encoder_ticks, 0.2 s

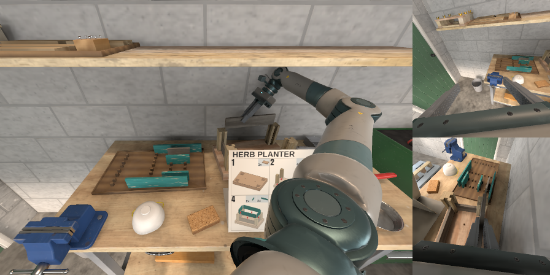R joints 84 96 -77 69 -55 89 -78, 438 -727 1104, 38 49 -79, 79 -61 0, 11. L joints 115 85 -35 140 120 -92 -136, 332 327 1397, 76 -34 -55, -42 -91 -2, 128. Torso joints 746. Base. Head -49 35. Camera 110 -68 1488, 54 -61 -57, -75 -66 0
3004,3140,1174,2829,1425,3063,1166,11,3357,3010,1651,3637,3408,1005,497,128,746,0,0,2048,1494,2446

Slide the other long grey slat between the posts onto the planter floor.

2996,3145,1161,2839,1432,3041,1157,0,3357,3009,1651,3637,3408,1005,497,128,746,0,0,2048,1496,2446
